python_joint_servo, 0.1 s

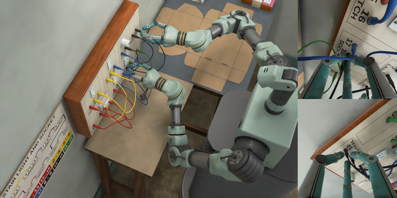R joints 63 51 -59 128 26 -75 -24, 617 -204 348, 98 17 -7, -18 90 -40, 19, tips 0 -18 146, 15 9 146, -15 9 146. L joints 38 -4 -53 95 -14 -74 -49, 636 -93 201, 98 -16 -10, 19 82 54, 4, tips 0 9 145, 9 -6 147, -9 -6 146. Torso joints 366. Base. Camera 156 766 1660, 20 -45 -87, -91 -41 0
right.servo_j([1.096, 0.892, -1.038, 2.226, 0.456, -1.313, -0.411])
right.gripper.move(0.019)
right.move_thumb(0.000, -0.018, 0.146)
right.move_index(0.015, 0.009, 0.146)
right.move_middle(-0.015, 0.009, 0.146)
left.servo_j([0.659, -0.070, -0.920, 1.658, -0.240, -1.288, -0.850])
left.gripper.move(0.004)
left.move_thumb(0.000, 0.009, 0.145)
left.move_index(0.009, -0.006, 0.147)
left.move_middle(-0.009, -0.006, 0.146)
torso.move(0.366)
base.move(0.000, 0.000, 0.000)

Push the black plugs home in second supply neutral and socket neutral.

right.servo_j([1.096, 0.892, -1.039, 2.221, 0.454, -1.307, -0.413])
right.move_index(0.015, 0.009, 0.147)
left.servo_j([0.672, -0.070, -0.918, 1.630, -0.241, -1.270, -0.846])
left.gripper.move(0.030)
left.move_thumb(0.000, -0.016, 0.129)
left.move_index(-0.024, 0.013, 0.119)
left.move_middle(0.022, 0.013, 0.120)
